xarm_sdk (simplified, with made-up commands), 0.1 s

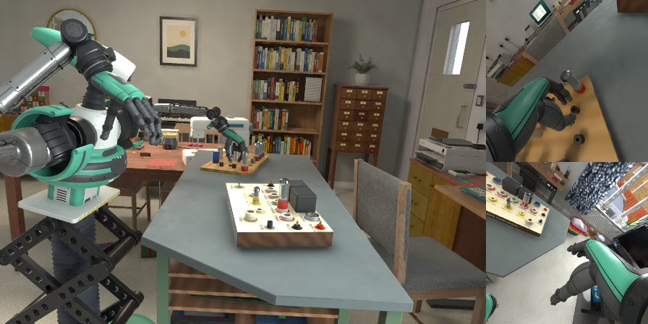R 341 -327 289, 1 0 -100, 100 0 1, 96, tips 15 -12 123, 21 106 124, 4 106 125, -13 107 122, -28 104 102. L 431 505 59, -1 -1 -100, -100 -9 1, 25, tips 15 -27 124, 23 -67 125, 6 -67 125, -10 -40 66, -22 -39 60. Base. Camera 684 -1038 433, -13 96 -24, 99 15 5
right.set_servo_cartesian([341.4, -327.3, 289.1, 179.6, 0.1, 90.0])
right.set_gripper_position(850)
right.move_thumb(14.9, -12.0, 123.1)
right.move_index(21.1, 105.6, 124.2)
right.move_middle(3.9, 106.3, 125.3)
right.move_ring(-12.5, 106.7, 121.6)
right.move_little(-28.2, 104.4, 102.2)
left.set_servo_cartesian([431.2, 504.8, 58.7, 179.5, -0.7, -85.0])
left.set_gripper_position(222)
left.move_thumb(15.2, -26.8, 124.1)
left.move_index(23.2, -67.1, 125.4)
left.move_middle(6.0, -66.7, 125.2)
left.move_ring(-10.1, -40.5, 65.7)
left.move_little(-21.6, -39.5, 59.6)
base.move(0.0, 0.0, 0.0)

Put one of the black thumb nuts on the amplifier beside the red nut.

right.set_servo_cartesian([341.3, -327.5, 289.3, 179.6, 0.1, 90.0])
left.set_servo_cartesian([431.4, 504.8, 40.4, 179.6, -0.7, -85.0])
left.set_gripper_position(194)
left.move_thumb(15.2, -28.8, 124.1)
left.move_index(24.2, -64.1, 125.4)
left.move_middle(6.0, -63.7, 125.2)
left.move_ring(-10.1, -40.7, 65.7)
left.move_little(-21.4, -39.5, 59.7)
